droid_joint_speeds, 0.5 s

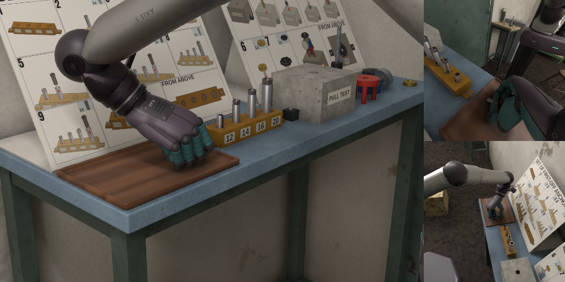R joints 17 67 31 61 135 -103 22, 548 -125 1, -1 -42 -91, -100 -4 3, 0, tips 18 35 106, 19 54 107, 7 44 69, -9 40 61, -21 40 55. Torso joints 646. Camera 87 649 364, 45 -82 -34, -88 -48 0

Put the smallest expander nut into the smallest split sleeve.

[0.14, -0.18, 0.11, 0.23, -0.10, 0.15, -0.40, 1.00, -0.001, -0.002, 0.000, -0.001, 0.001, 0.002, 0.000, 0.000, -0.006, -0.001, 0.003, -0.007, -0.002, 0.001, -0.005, 0.000]
